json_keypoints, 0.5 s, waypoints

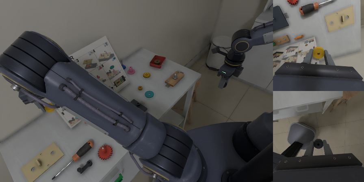R 365 -194 122, -1 0 -100, 51 -86 0, 31. L 402 597 171, 0 0 -100, -20 98 0, 38. Base. Camera -92 274 696, 67 -8 -74, -20 -98 -8
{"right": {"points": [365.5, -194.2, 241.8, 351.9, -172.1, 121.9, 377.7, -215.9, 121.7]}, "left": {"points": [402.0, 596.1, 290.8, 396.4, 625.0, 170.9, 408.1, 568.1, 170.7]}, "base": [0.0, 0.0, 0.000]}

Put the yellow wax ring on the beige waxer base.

{"right": {"points": [365.4, -194.3, 242.0, 359.6, -185.1, 122.0, 370.1, -203.0, 122.0]}, "left": {"points": [419.2, 394.5, 291.1, 414.2, 420.3, 171.1, 424.8, 368.2, 171.2]}, "base": [0.0, -0.1, 0.000]}
